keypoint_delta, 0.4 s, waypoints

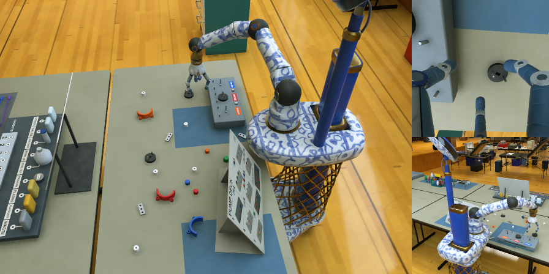R -64 1274 1591, 0 100 -2, -94 0 34, 84, tips 0 -50 147, 43 25 147, -44 25 146. Base. Camera 2166, -1 73 69, 100 1 0

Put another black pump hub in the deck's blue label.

R451530523478500462520499544t500500500i500500500m500501500 B500500500
